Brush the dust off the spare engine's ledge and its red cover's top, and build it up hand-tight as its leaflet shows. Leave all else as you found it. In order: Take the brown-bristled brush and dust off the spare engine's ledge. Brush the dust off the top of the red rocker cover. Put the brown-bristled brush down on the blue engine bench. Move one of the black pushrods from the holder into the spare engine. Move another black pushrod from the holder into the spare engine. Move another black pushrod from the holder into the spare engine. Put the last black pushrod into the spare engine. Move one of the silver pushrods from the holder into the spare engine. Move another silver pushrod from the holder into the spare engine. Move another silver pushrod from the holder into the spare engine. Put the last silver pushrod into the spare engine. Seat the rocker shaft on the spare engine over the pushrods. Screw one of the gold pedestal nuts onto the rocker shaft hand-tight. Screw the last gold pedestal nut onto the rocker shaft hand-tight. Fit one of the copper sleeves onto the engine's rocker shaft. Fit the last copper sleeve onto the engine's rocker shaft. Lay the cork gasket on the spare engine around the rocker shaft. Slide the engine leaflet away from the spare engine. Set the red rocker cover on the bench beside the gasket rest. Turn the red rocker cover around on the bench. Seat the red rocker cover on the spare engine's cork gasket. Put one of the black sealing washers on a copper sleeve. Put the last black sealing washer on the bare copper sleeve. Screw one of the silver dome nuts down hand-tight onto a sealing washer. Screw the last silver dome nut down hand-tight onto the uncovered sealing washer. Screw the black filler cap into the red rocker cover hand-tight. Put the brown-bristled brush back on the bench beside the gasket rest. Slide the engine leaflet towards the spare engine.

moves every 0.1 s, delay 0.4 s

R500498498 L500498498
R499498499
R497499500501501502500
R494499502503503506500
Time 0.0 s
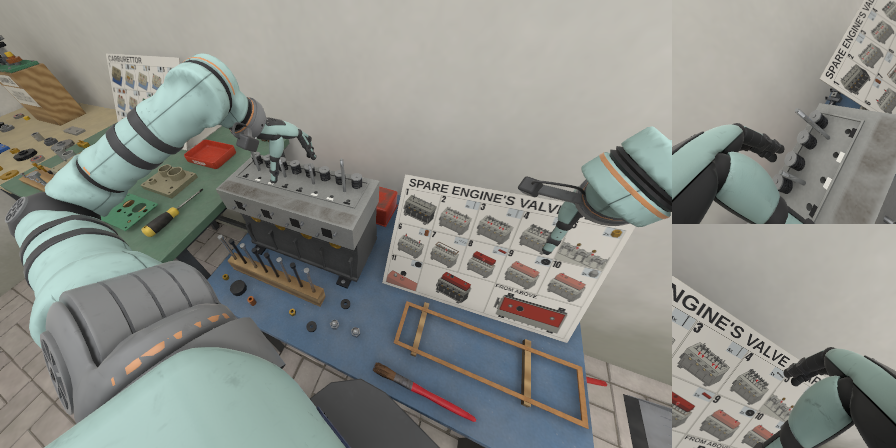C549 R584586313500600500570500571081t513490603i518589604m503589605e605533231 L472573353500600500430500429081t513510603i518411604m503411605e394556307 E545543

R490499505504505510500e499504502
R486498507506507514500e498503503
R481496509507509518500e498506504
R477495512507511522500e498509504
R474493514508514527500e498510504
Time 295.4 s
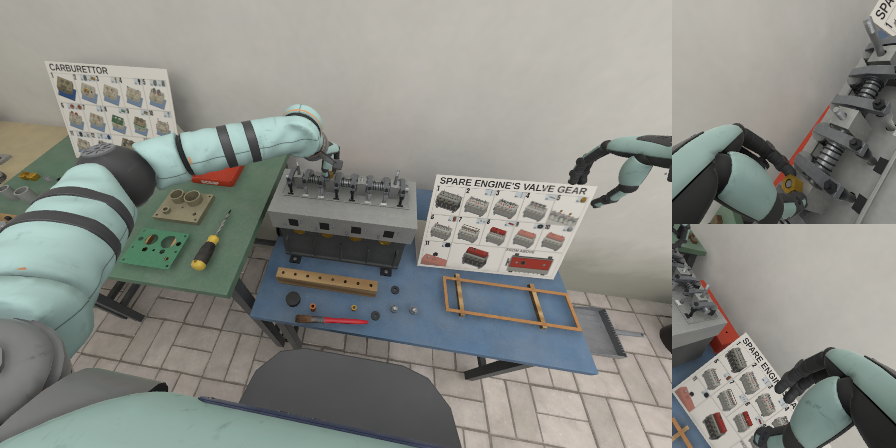C553 R599570316500600500496500600036t512515604i518564606m503563605e634528227 L497610370500600499469499405007t512474604i516447605m505462552e421560315 E509551

L498498498500510501500t502483494
L498498499499536501500t501487496i501513495m500500497
L498498498500550500500t501489497i502511496m500500497
L498498498500555500500t501487496i502513496
L499499498500555500500t501486495i503516495m500500497
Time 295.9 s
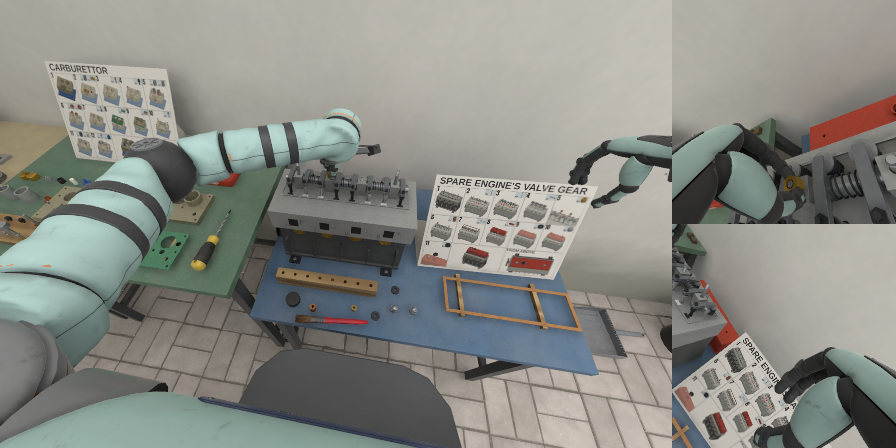C553 R599570316500600500496500600036t512515604i518564606m503563605e633528226 L496610370500600500532500405002t513471603i514448604m505464559e435560317 E509551

L499498499499555499500t501486494i502518493
L499498499499555499500t502484494i503519492
L499498500500554499500m500499499
L499498500500554499500
L499498499499554499500t502484494i503517493
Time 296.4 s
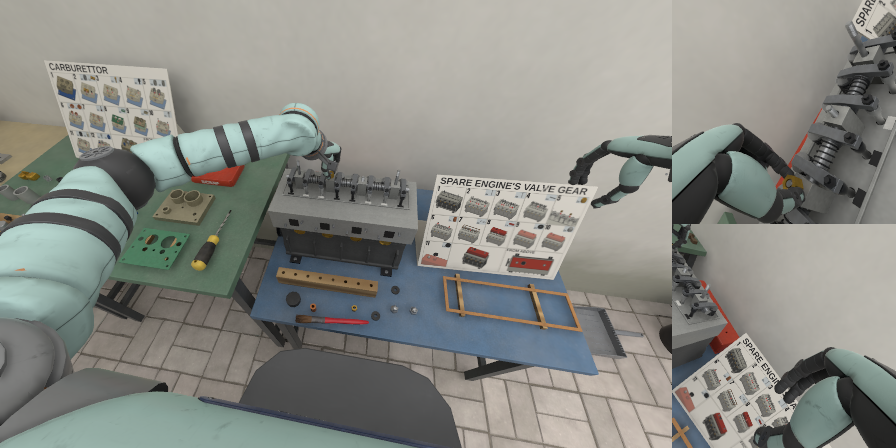C553 R599569316500600500496500600036t512515604i518564606m503563605e634528226 L497610370498600500441499419002t512470603i513447605m505464555e421561314 E509551

L500498498499540498500t500492498i501508498
L500498498500518499500t499500500i500500501m500501500
Lt500501500i500499500
L499498498500500500500t500501500i500498500
hold
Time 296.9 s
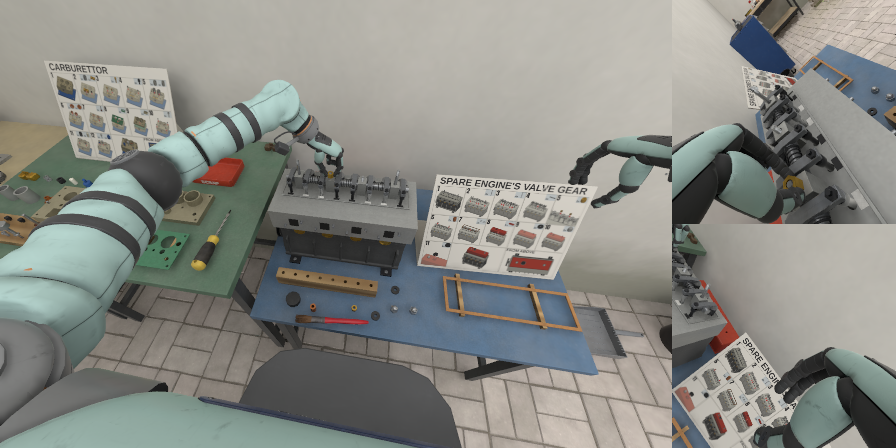C553 R599569316500600500496500600036t512515604i518564606m503563605e634528226 L496610371499600500400499507003t513471604i513448604m505463553e429564316 E509551

hold
Lt500500499
Li500501500
L499498499500485500500
L499498499500463501500
L498499499501450501500t501499500
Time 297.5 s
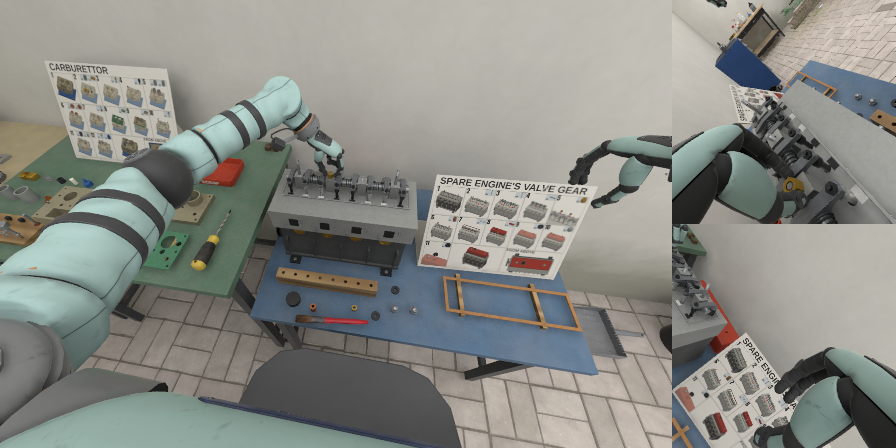C553 R599569316500600500496500600036t512515604i518564606m503563605e634528227 L497610370500600500401500515006t512473604i513446605m505464553e434564317 E509551

L498498498501446499500
L499498497501446498500
L500499499501447499500i500502499
L499499500501446500500
L499498500501445500500t500502501i500501500m500500503
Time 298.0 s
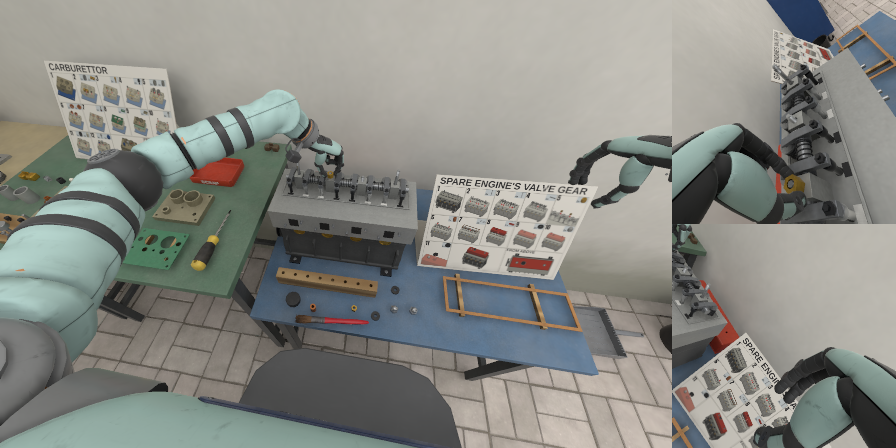C553 R599569316500600500496500600036t512515604i518564606m503563605e634528226 L497610371498600500409498458006t512474603i513446605m505464553e423563314 E509551

L499498499501445500500t500503501i500499500m500500509
L499498499501446501500t500497499i501504499m500500508
L499498499501460501500t501489497i502512497m500499503e536496507
L500497499502483501500t502482494i503518494m500500498
L499498499501510501500i503517494
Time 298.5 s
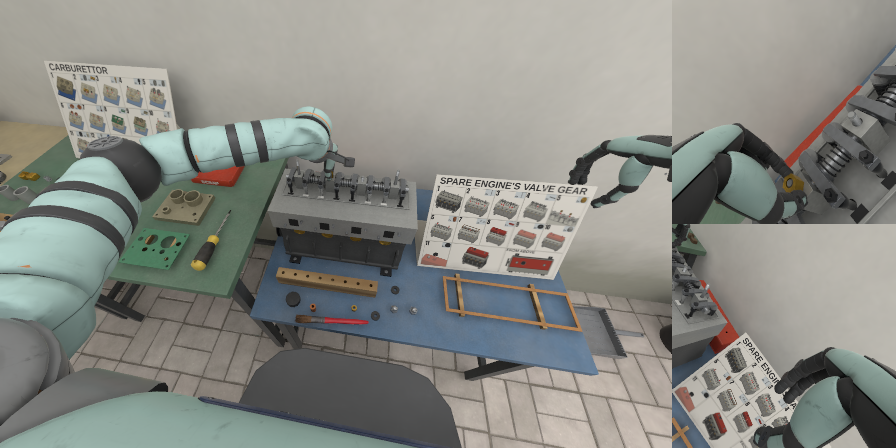C553 R599570316500600500496500600036t512515604i518564606m503563605e634528227 L497610370500600499489499401007t513474604i513445605m505464555e424558316 E509551

L498498499499536501500t502484494i503517493m500500497
L498498499499550500500t502484494i502517493m500500497
L499498498500554500500
L499498498500555500500t503484494m500500497
L499498498500554499500
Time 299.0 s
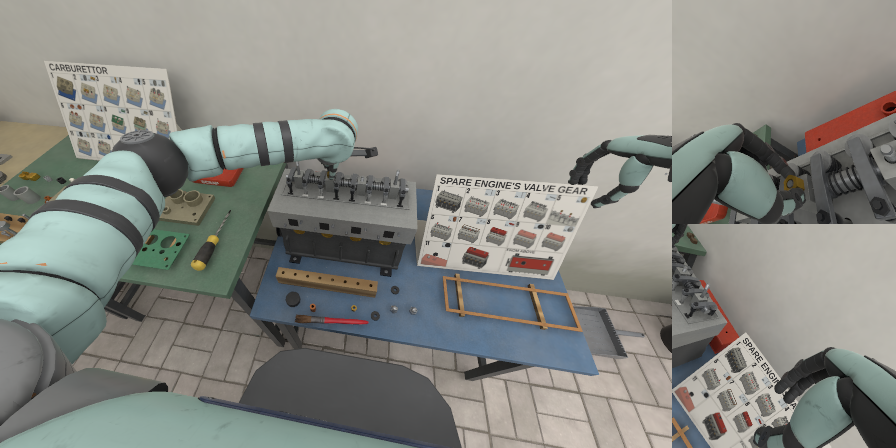C553 R599570316500600500496500600036t512515604i518564606m503563605e633528227 L496610370500600500519500402002t513471603i515448605m506464558e433558318 E509551

L499498499500554499500
L499498499499554499500
L499498499499554499500m500499499
L500498499500554499500
L500497498500540499500
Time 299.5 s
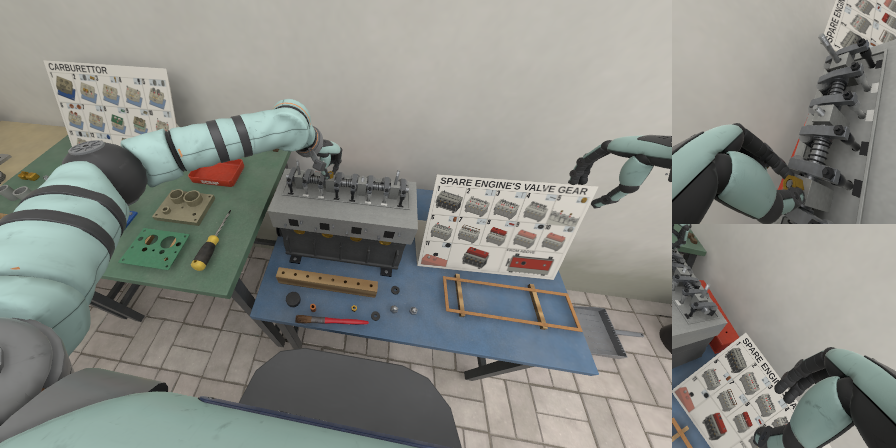C553 R599569316500600500496500600036t512515604i518564606m503563605e634528226 L497610370498600500426499433002t512470603i513448605m506464554e419559314 E509551

L500497497500518499500
hold
hold
Lt502488496i502512496
L500498498t501497499i501504499
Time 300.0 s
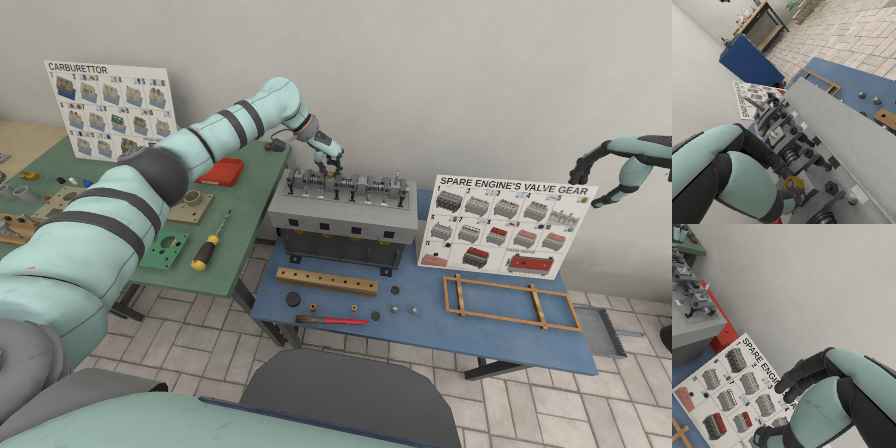C553 R599570316500600500496500600036t512515604i518564606m503563605e634528226 L496610370500600500401500514003t513471603i513449604m506463553e432563316 E509551

L500498499t501501500i500499500
Lt501501500i500499500
Lt501501500i500498500
Lt500501500
L499498499500494501500
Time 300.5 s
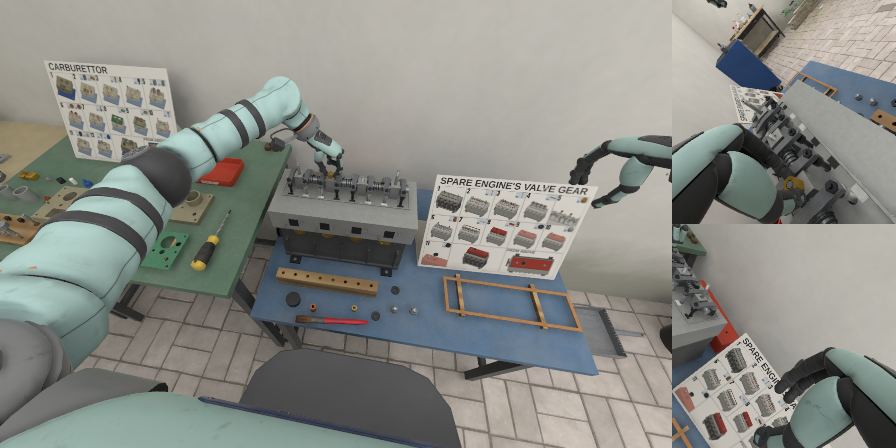C553 R599569316500600500496500600036t512515604i518564606m503563605e634528226 L497610370500600500401500516004t512472604i513448605m506463553e433563316 E509551

L498498499500474501500i500501500
L498499499500455500500i500501500
L498499498501447500500t500501500m500500501
L498498498501446499500t500502500i500499500m500501503
L499498498501447499500
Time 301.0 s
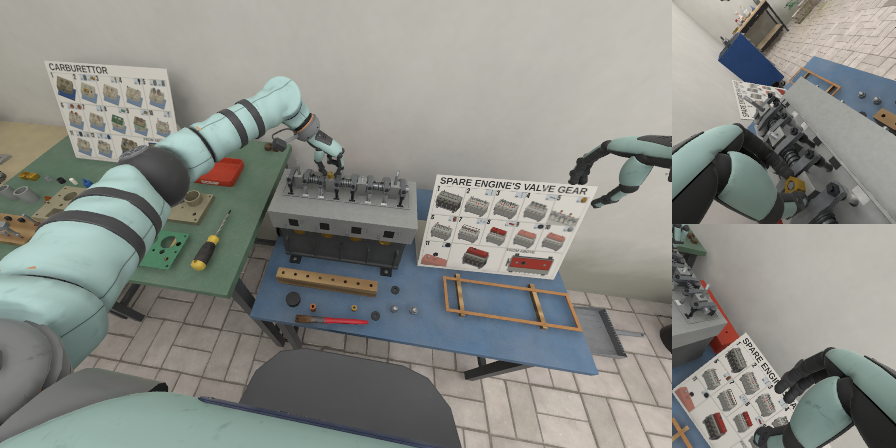C553 R599570316500600500496500600036t512515604i518564606m503563605e634528226 L497609371499600500400499506008t513475604i513446605m506463553e432563317 E509551

L500499499501446499500
L500499499501445499500
L499498500501446500500t500498500i499498500m500500507
L500497500501446501500i500501500m500500506e539495510
L500497499502450501500t501492498i501508498m500499504
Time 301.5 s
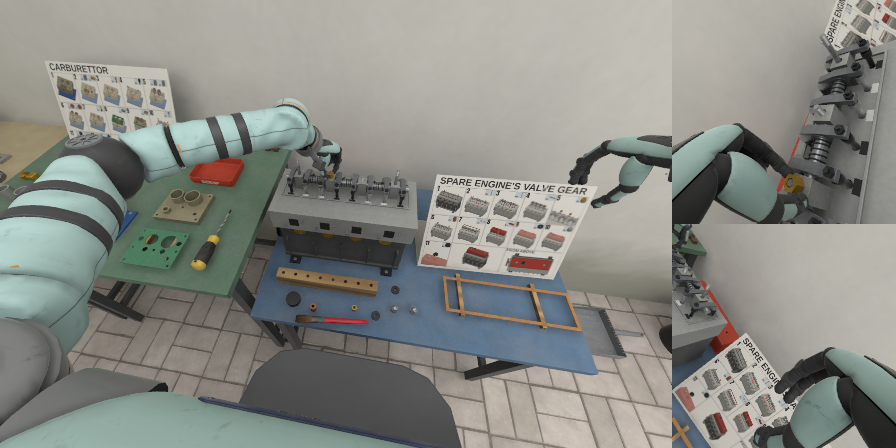C553 R599569316500600500496500600036t512515604i518564606m503563605e634528227 L497610371499600499441498419009t513476604i513445605m506464556e419557315 E509551

L499497499502471501500t501486496i502515496m500500498
L499498499501496501500t500500501i500500501m499500501
L498498499500523501500t500499500i500502500
L497499499500545500500t501491497i502509497m500500499
L497499499500553500500t502483494i503518493
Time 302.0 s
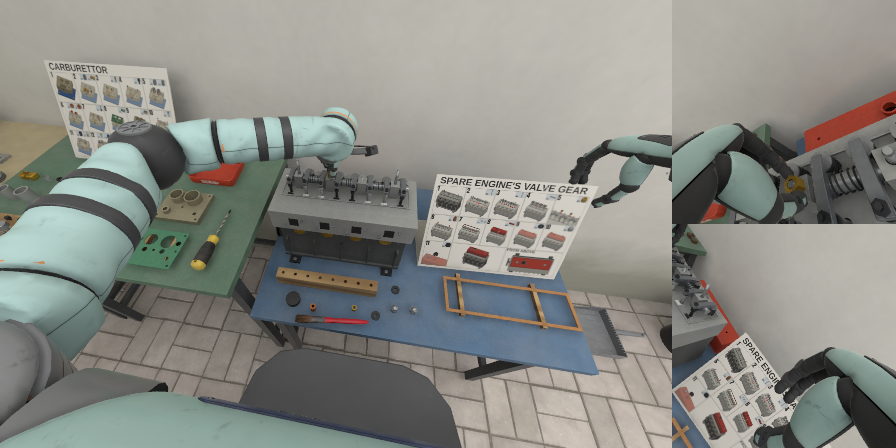C553 R599569316500600500496500600036t512515604i518564606m503563605e633528227 L497609370501600500532500405005t513473603i513447604m506464561e434554318 E509551

L498499499500554500500t501484494e471499492
L499499499499553500500t501484494i503518493m500500497
L499498499500553499500
L499498499500553499500m500500497
L499498499500553499500m500500497
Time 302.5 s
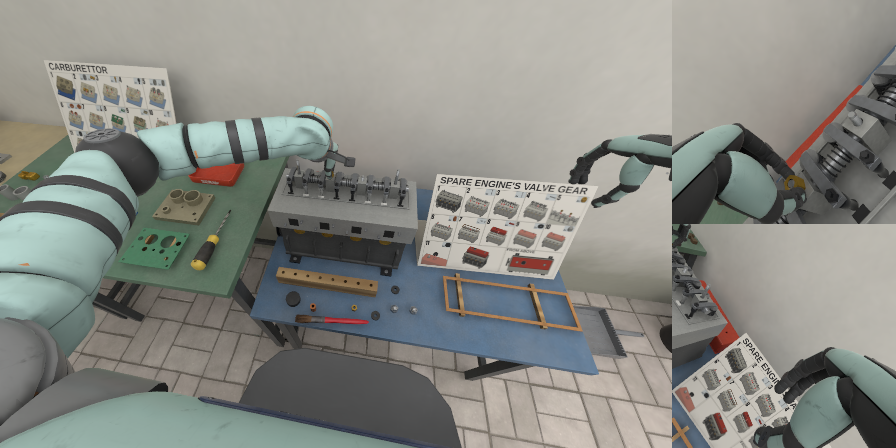C553 R599569316500600500496500600036t512515604i518564606m503563605e634528227 L497609370499600500469499405002t514471603i514448605m505464560e424556316 E509551

L499498499499554499500
L500498499499551499500t503488496i499514495
L500498498500531499500t501496499i499505499m500500501
L500498498500510499500t500501500i500499500
Li501498500
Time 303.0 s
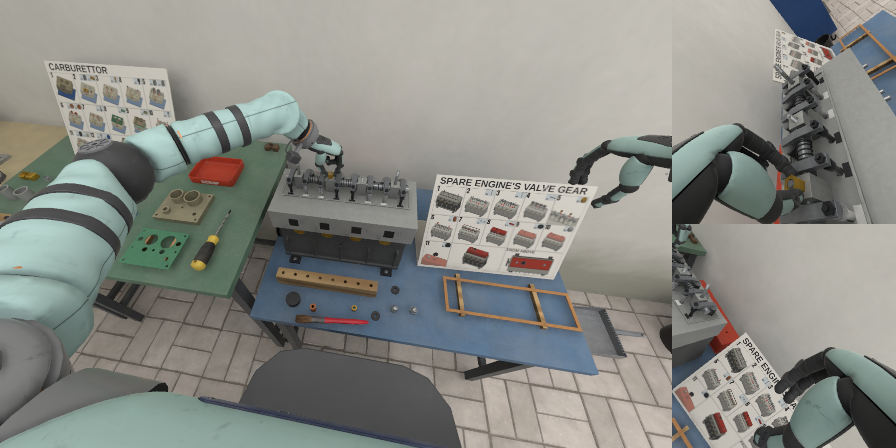C553 R599569316500600500496500600036t512515604i518564606m503563605e634528226 L496610371498600500403498477001t511470603i517449605m505464556e422559315 E509551

Lt500500499i501498500
hold
L499498499501496501500i501499500
L499499499501477501500i501500500
L498499499500456501500i500501500
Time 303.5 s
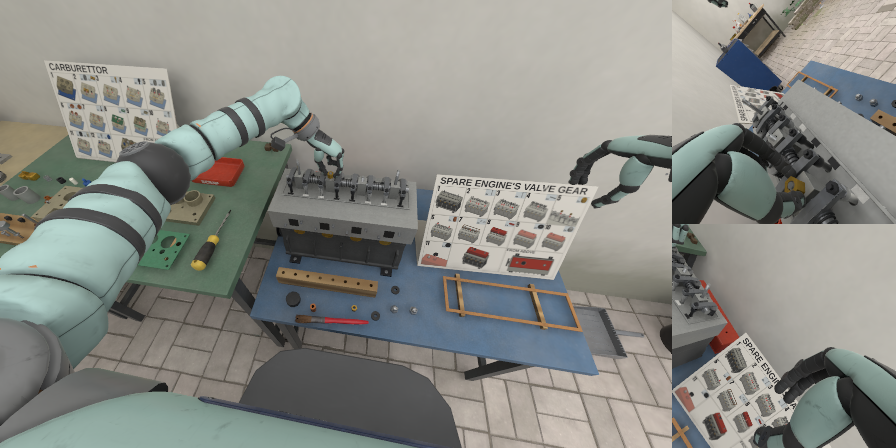C553 R599569316500600500496500600036t512515604i518564606m503563605e634528226 L497609371500600500401500515005t511473604i516447605m505464556e433561317 E509551

L498498498500447500500
L499498498501447499500i500501500
L499499498501448499500
L500498499501448499500i500502499
L500498500501447499500i500503499
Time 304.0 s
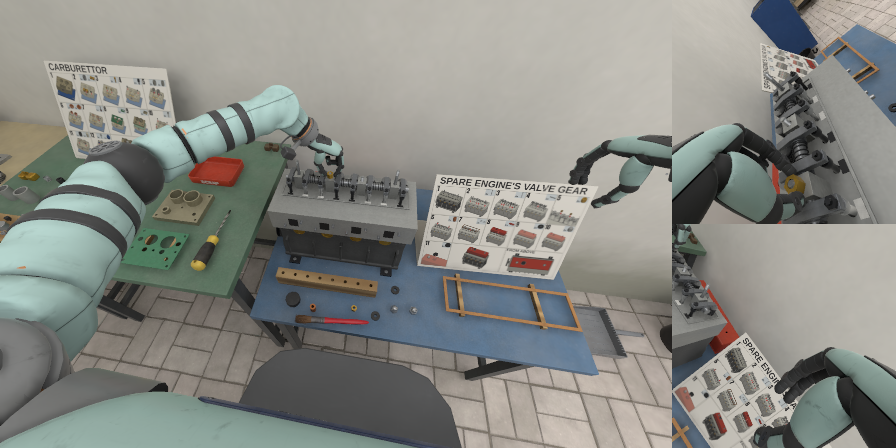C553 R599569316500600500496500600036t512515604i518564606m503563605e634528226 L496610371497600500405497470006t511473603i517447605m505464556e424560315 E509551

L499498500501446500500t502502502i497499500m500500506
L499498499501446500500t502501501i497499500
L499498499501449501500t502493499i498507498m500500503
L500498498501467501500t503483494i501516494m500500498
L500498498501490501500t502481493i502517493
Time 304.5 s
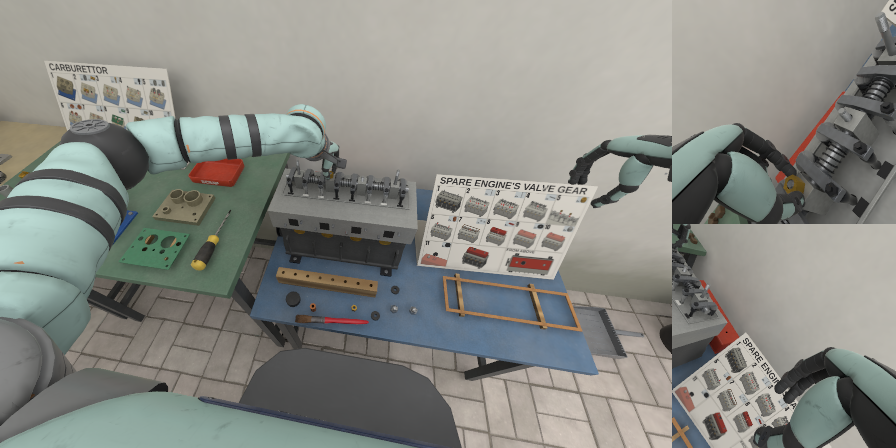C553 R599569316500600500496500600036t512515604i518564606m503563605e634528227 L497610371500600499475499403005t511473603i517447605m505464556e422552316 E509551

L499498499500518501500i502516494m500500497
L498498499499542501500m500500497e469502495
L498498499499552500500i503516494
L498498499500554499500m500500497
L499499498500554499500
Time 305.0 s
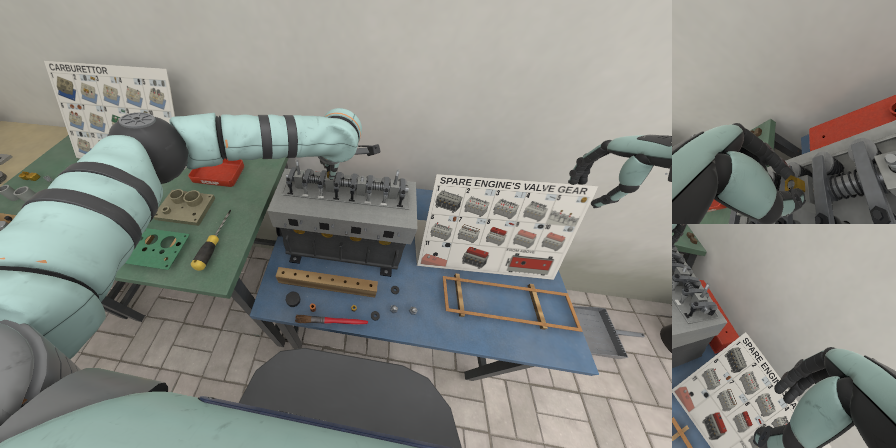C553 R599570316500600500496500600036t512515604i518564606m503563605e633528227 L497610370500600500530500404002t512471603i513449604m506464559e435552319 E509551

L499499498499553500500
L499498499499552500500i502518493m500499498
L499498499500552499500
L500498498500552499500
L500498498499553499500t496485495m500499499
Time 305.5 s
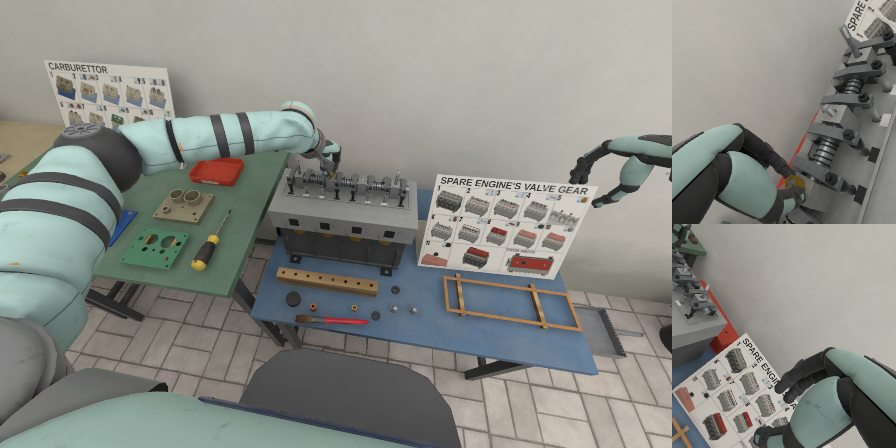C553 R599569316500600500496500600036t512515604i518564606m503563605e634528226 L497610370498600500437499422002t513470603i514448605m506464555e420553315 E509551

L500498497499538498500
L500498499500516499500
L499498500t494487495i503514494
Lt493488495i502512495
Lt495490496i502510496
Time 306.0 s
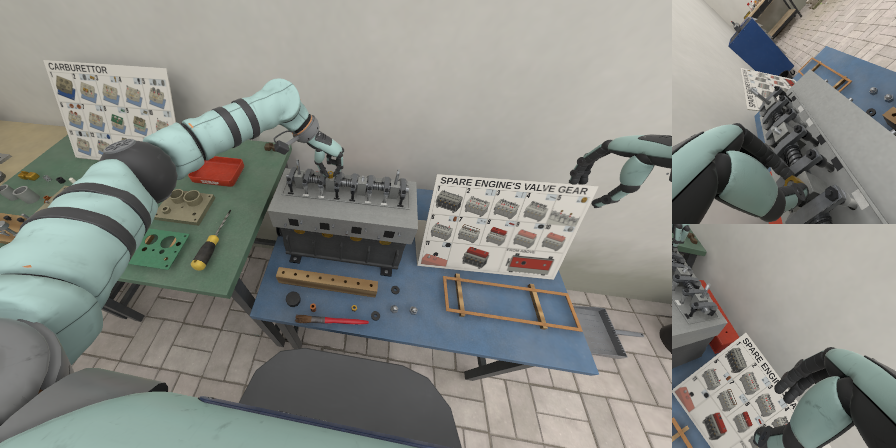C553 R599569316500600500496500600036t512515604i518564606m503563605e634528226 L497609370500600500400500508001t518470603i513450605m506462553e429560317 E509551

Lt497496499i500505499
L499498499t501500500i500501500
L499499499501483501500t500501500i500499500
L498499500501460501500t500501500i500499500
L497498499501450500500t499502500i500498500e466483495
L498499498500448500500i500498500
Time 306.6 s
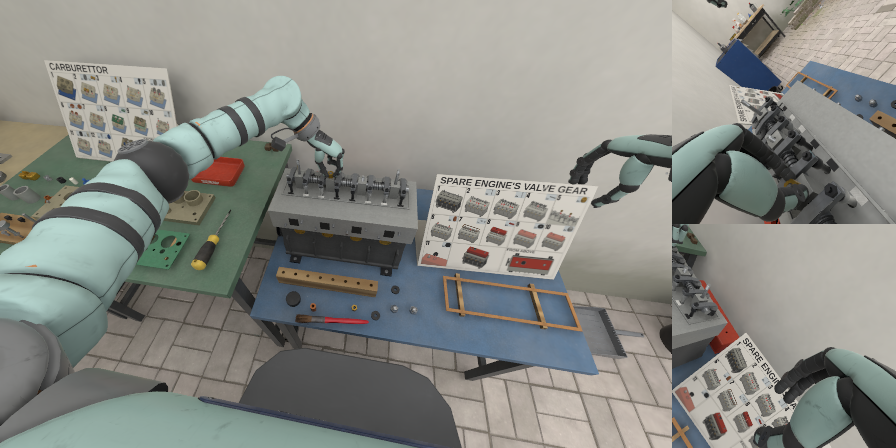C553 R599569316500600500496500600036t512515604i518564606m503563605e634528227 L497609370500600500401500515002t517471604i513450604m506462553e433561317 E509551

L498499498500448499500t500502500
L499498499501449499500
L500498500502448499500i500502499
L499498500502446500500
L499498500501445500500t496500500i499500500m500501510
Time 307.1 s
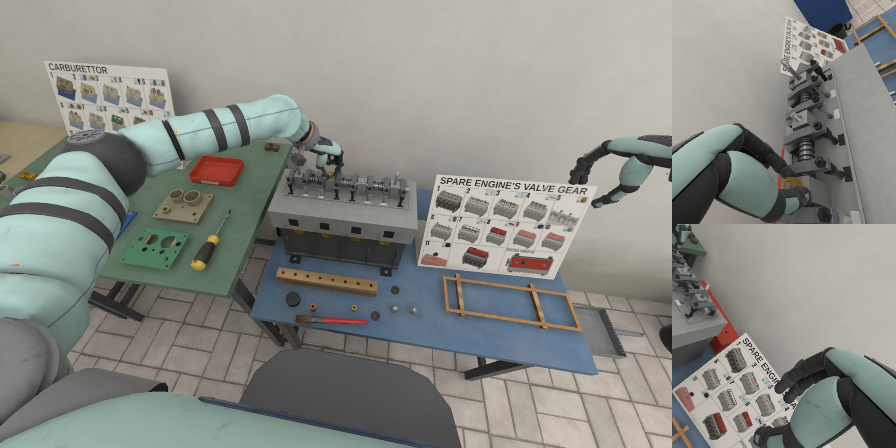C553 R599569316500600500496500600036t512515604i518564606m503563605e634528227 L497610370498600499414498449007t517474604i513446605m506462553e420554315 E509551

L499497499501445501500t496495499i500505499m500501509
L499497499502458501500t498488497i502512497m500501505
L499497499502481501500t500482494i503518494m500500498
L499498499501507501500i503517494
L499498499500534501500t502485494i503518493m500500497
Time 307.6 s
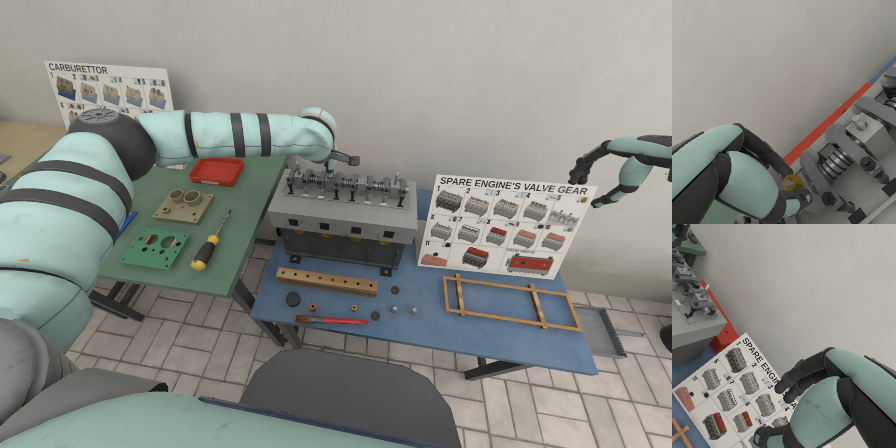C553 R599570316500600500496500600036t512515604i518564606m503563605e634528227 L497610370500600498498498400008t517474604i513445605m506463554e428550318 E509551

L498498498500549500500t502485494m500500497e463502493
L499498498500553499500
L500498498500554499500t497486494m500500497
L501498497500552499500
L499498499500550500500
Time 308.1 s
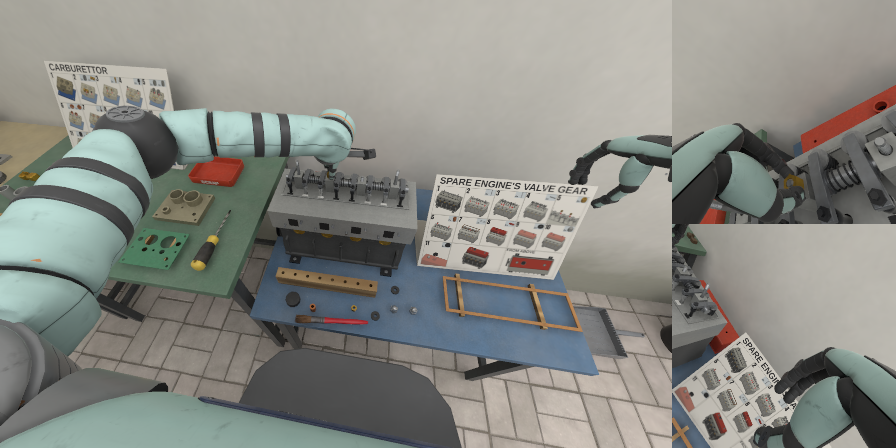C553 R599570316500600500496500600036t512515604i518564606m503563605e633528226 L496610370499600499511499401002t514470603i514447605m506463557e431550318 E509551

L497498500499550500500t496489496i502518493m500499499
L495498502499551500500t498490496i501511495
L495498503499552499500
L496499502499547498500i499509496
L497499502500527498500t496495498i499509496
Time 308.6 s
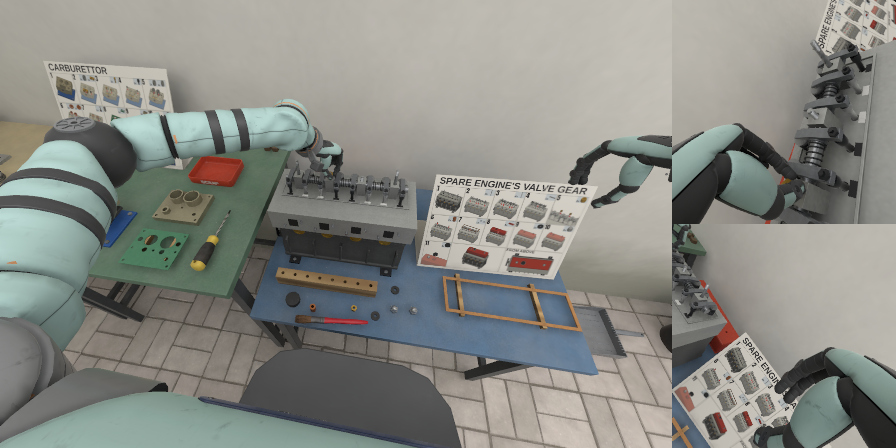C553 R599570316500600500496500600036t512515604i518564606m503563605e633528226 L497610369498600500422499437000t517464601i516454603m506463554e419552315 E509551

L498499502t495497499i500509497
Lt495498500i501507498
Lt495501501i501505499
Lt494503502i500503499 E498504
Lt494502501i500505498 E487520
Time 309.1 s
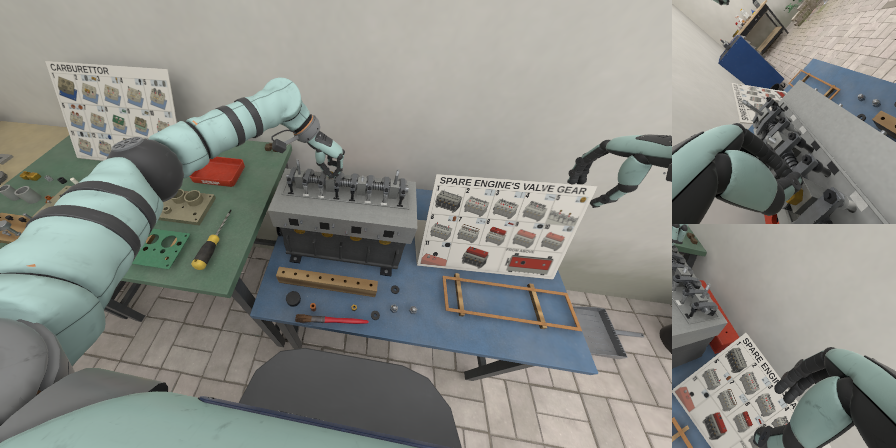C553 R599569317500600500496500600036t512515604i518564606m503563605e634529228 L497609370501600501401501515000t520460600i514454603m506462553e431560318 E509551

E474539
E467549
E473539
hold
hold
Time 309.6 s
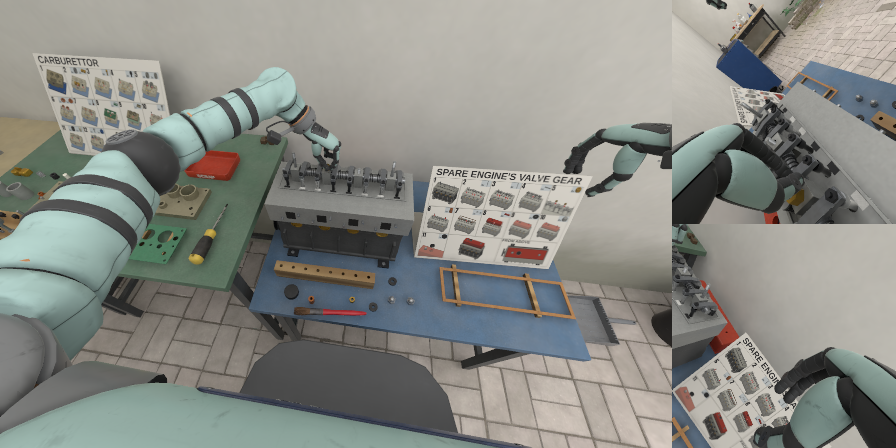C556 R596569320500600500493500600036t512515604i518564606m503563605e634528233 L493608371501600501401500512000t520460601i514453604m506462553e429559317 E508554

hold
hold
hold
hold
L499499500500500500500
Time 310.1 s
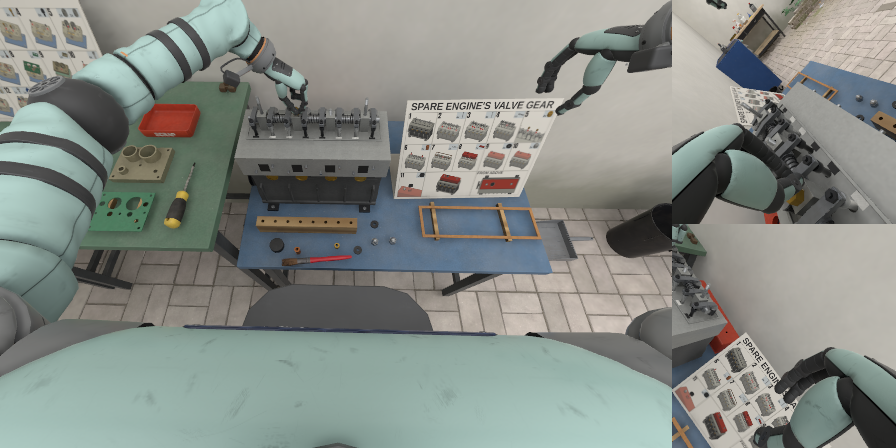C565 R585565333500600500482500598036t512515604i518564606m503563605e632524251 L477605372500600501400500501000t520461601i514453604m506462553e420556312 E501563

hold
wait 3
Lt494502501i500503499
Lt494509502i500496500m500502503
Lt493516503i499490501m499500505
Lt493518503i499489502m499501508
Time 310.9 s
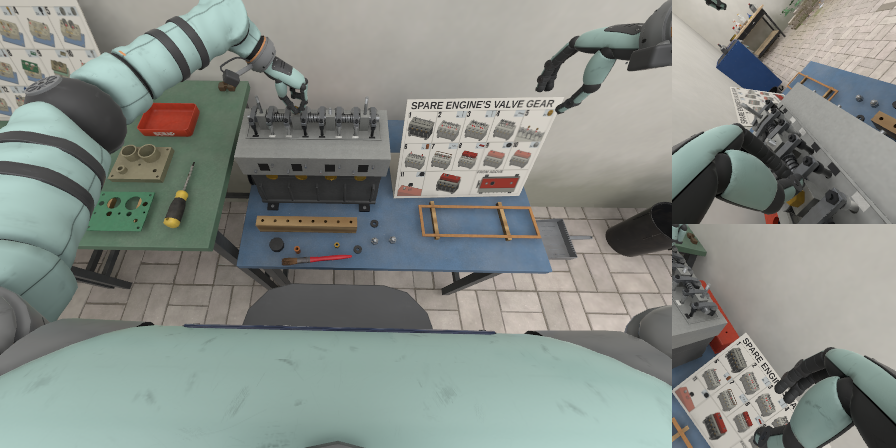C565 R585565333500600500482500598036t512515604i518564606m503563605e632524250 L478605372501600501400501502000t520462601i514454604m506462553e420556311 E501563

Lt492520503
Lt490521503m500500504
Lt490518502i500499500
Lt497506501
Lt501497500m500500501
Lt503494500
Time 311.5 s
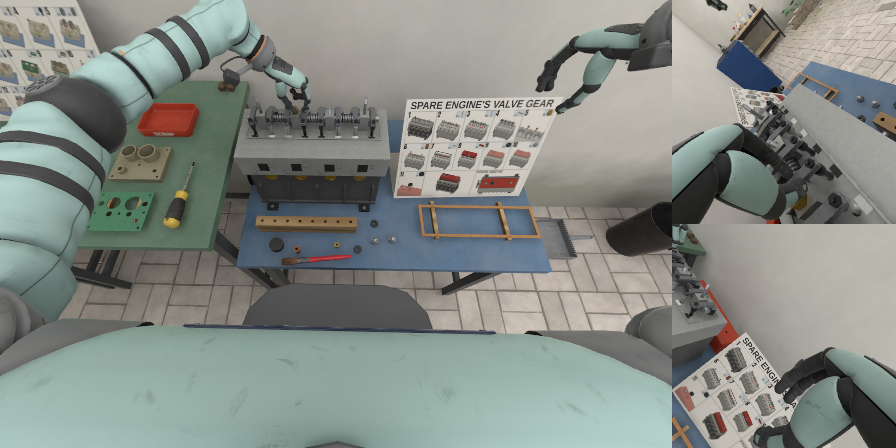C565 R585565333500600500482500598036t512515604i518564606m503563605e632524250 L478604372500600501400500501005t518471603i513443605m505464560e419555312 E501563

L499491498
L497480500499500501500i500499500
L500480492499499501500
L506490477500498500500
L510503464500497500500
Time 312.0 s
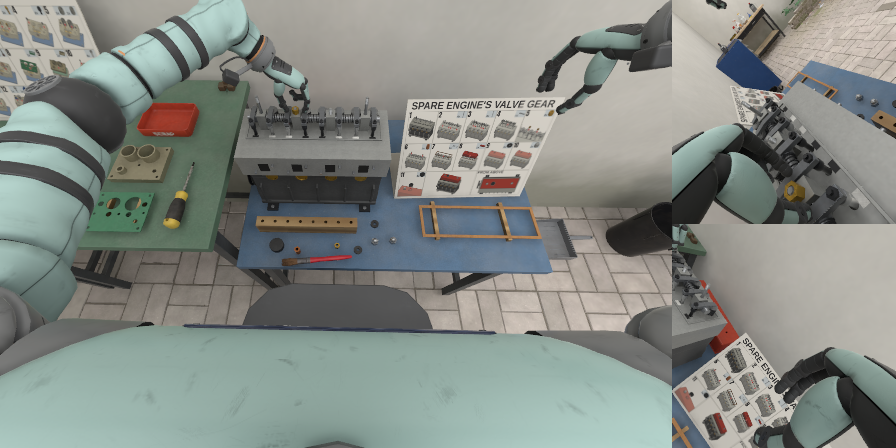C565 R586565333500600500482500598036t512515604i518564606m503563605e633524249 L478605372500600501400500501017t511483605i513442606m505464562e420555311 E501563

L513513457500496500500
L515520456500495499500
L516525458499494499500e487509491
L517528461499494499500
L518529463499495500500
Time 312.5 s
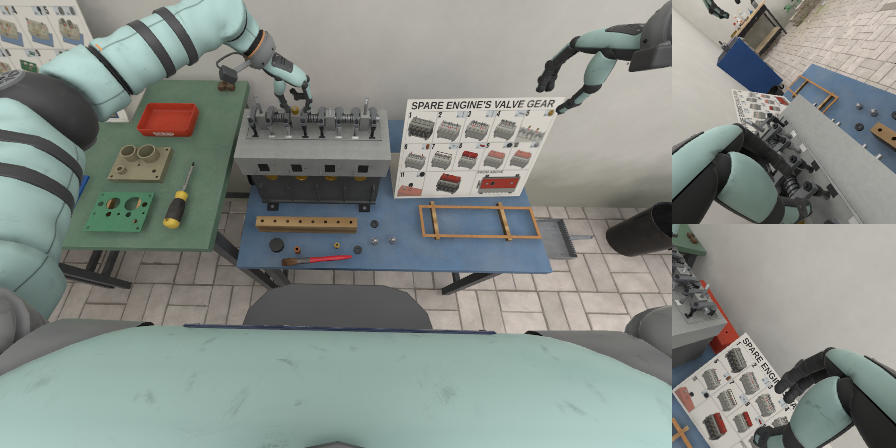C565 R585565333500600500482500598036t512515604i518564606m503563605e632524249 L480600363499600501400499498016t512481605i513441606m505464562e412553308 E501563

L518531464499495500500
L517532466500494499500
L515535469500494499500
L512539472500495500500
L509542475500495500500
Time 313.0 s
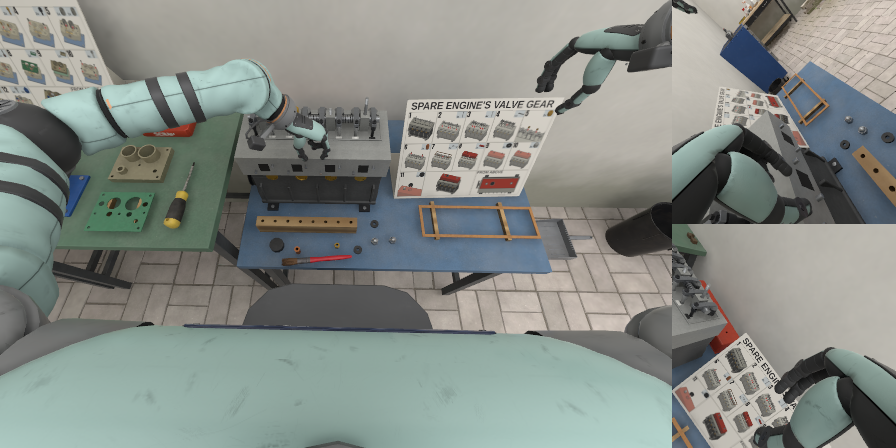C565 R586566333500600500482500598036t512515604i518564606m503563605e633524249 L490615341499600500401499488016t513480605i513441606m505464562e405559304 E501563

L507543478500494500500
L506544479501494500500
L505545480501494500500
L504545482501495500500
L503546484501495500500
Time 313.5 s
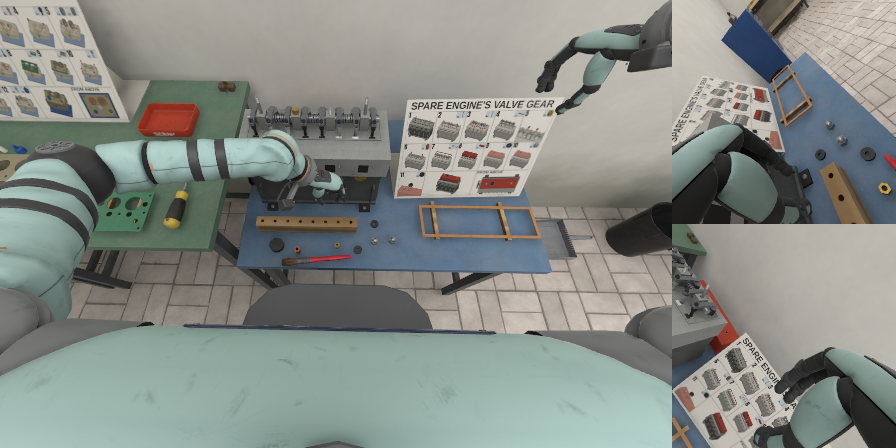C565 R586566333500600500482500598036t512515604i518564606m503563605e633524249 L498636325499600499403499477016t513481605i513441606m505464562e408573299 E501563

L501539488
L500528493
L499517496501499500500
hold
hold
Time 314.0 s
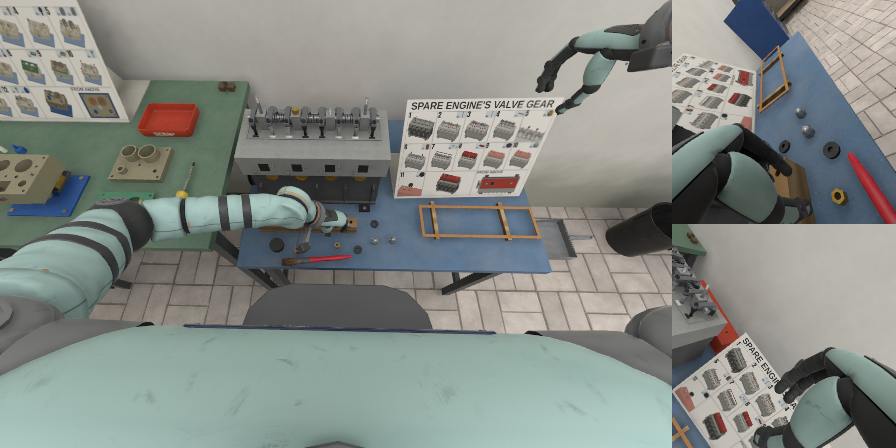C565 R586566333500600500482500598036t512515604i518564606m503563605e633524250 L501662315499600500406499467016t513480605i513441606m505464562e413593288 E501563

L499499500500500500500
hold
hold
E501490
L499498499 E504467
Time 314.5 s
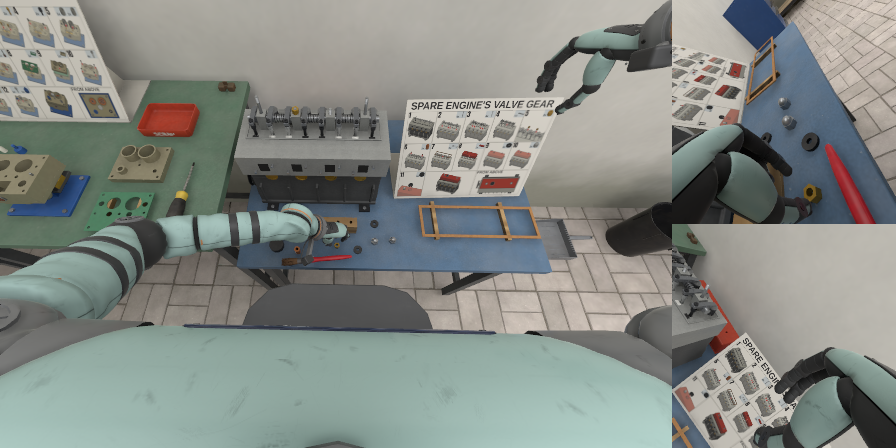C565 R586566333500600500482500598036t512515604i518564606m503563605e632524250 L501671313499600500406500465016t513480605i513441606m505464562e416597284 E501563

E506441
E508427
E507436
hold
hold
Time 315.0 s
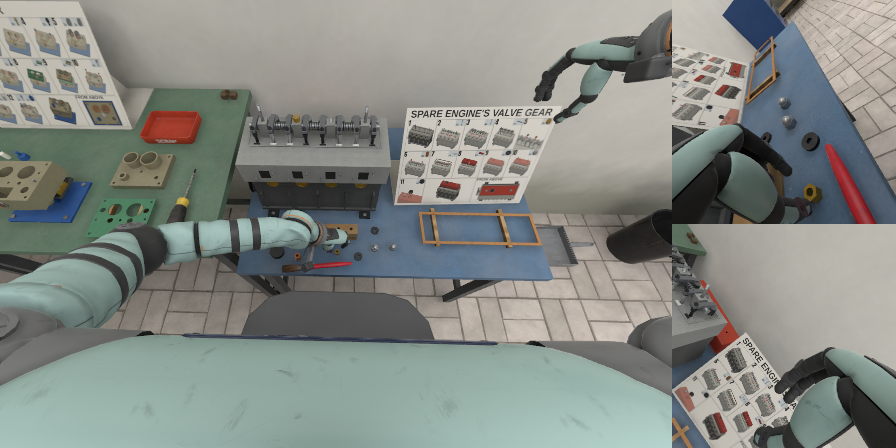C563 R586566332500600500483500598036t512515604i518564606m503563605e633525248 L502672312499600500406500466016t513480605i513441606m505464562e416598284 E502560

hold
hold
hold
hold
hold
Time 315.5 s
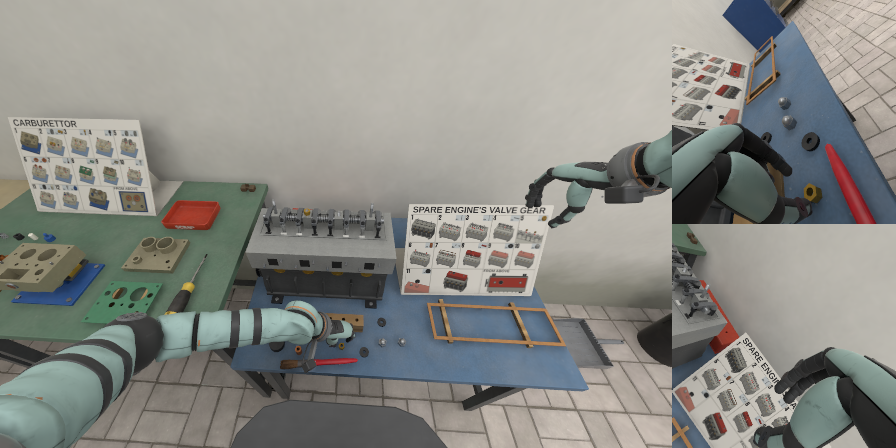C546 R589573324500600500485500599036t512515604i518564606m503563605e633531239 L504678307499600500405500468016t513480605i513441606m505464562e418604281 E503544

L499509500
L499519500500499499500
L500518500
L500513499t500496500i500503500
L500506499t500491500i500509500
Lt500497499i500503499
Lt501493498i501507498m500500499
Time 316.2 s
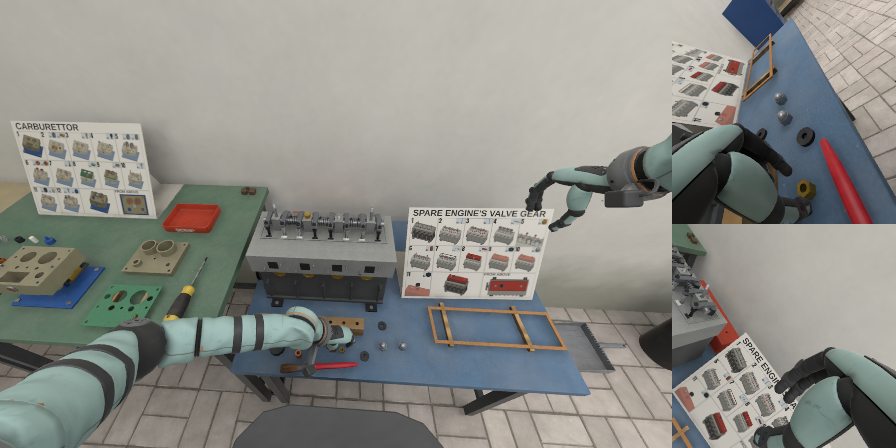C546 R589573324500600500485500599036t512515604i518564606m503563605e633531239 L504683307500600500405500468016t513480605i513441606m505464562e419606280 E503543

Lt501489497i501511497m500500497
Lt501488497i501511497
L499497499m500500497
L499486499m500500497
L499473500500499500500
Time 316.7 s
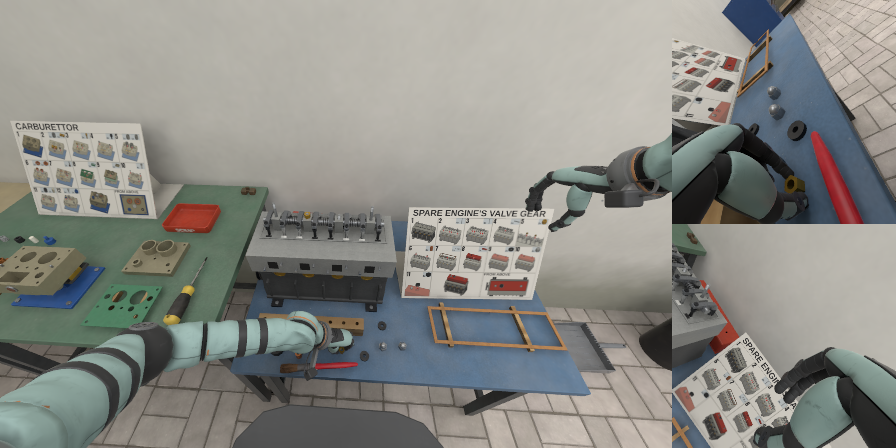C546 R589573324500600500485500599036t512515604i518564606m503563605e633531239 L504686307500600500405500468007t513475604i513447605m505464562e421607280 E503543

L498462502500496500500m500500497
L498455506500491500500
L497452509500484500500
L497452512500478500500m500500498
L497452514500475500500
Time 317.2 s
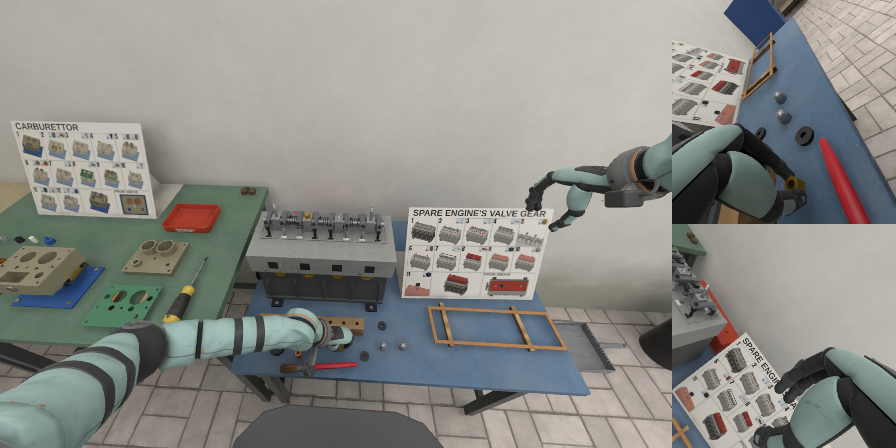C546 R589573324500600500485500599036t512515604i518564606m503563605e633531239 L504681307500600500406500467003t513472604i513449605m505464558e418605280 E503543

L497452516500475500500
L498453519500475500500m500499498
L499455521500474500500
L500457524500474501500
L501459527500475501500e528497517
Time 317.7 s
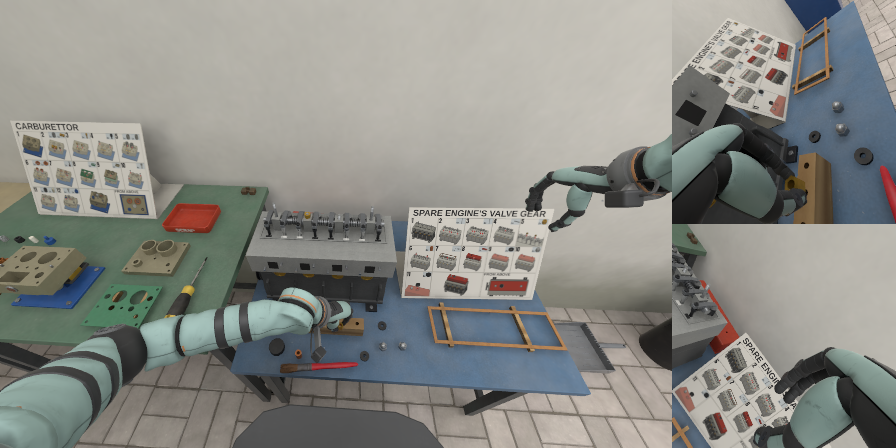C546 R589573324500600500485500599036t512515604i518564606m503563605e633531239 L503655313500600500421500438003t513472604i513449605m505463555e413605278 E503543

L502461531501475500500e531494519
L502463534501475500500
L501465536500475501500
L499466537500474501500
L496467537501474501500e530478521
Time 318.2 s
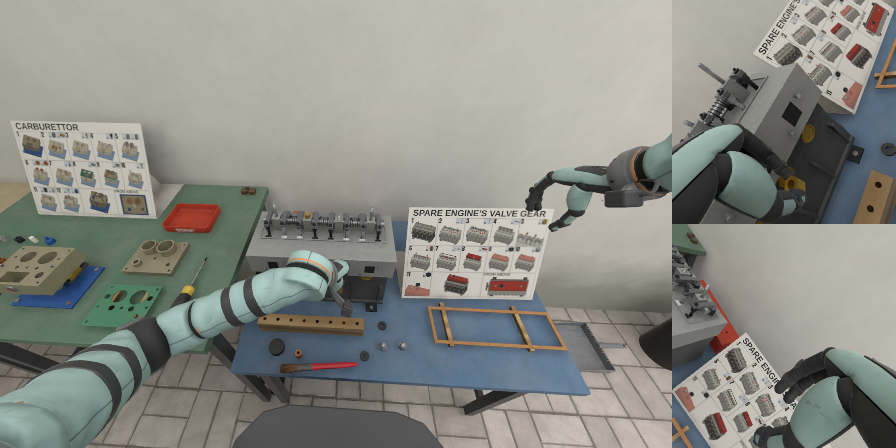C546 R589573324500600500485500599036t512515604i518564606m503563605e633531239 L502631326500600499459499409004t513472604i513449605m505462553e423605283 E503543

L495470537501475500500e519466527
L496477540501475500500e517460528
L497485541501476500500e518459525
L500496533501481500500e518469516
L502504521501487500500
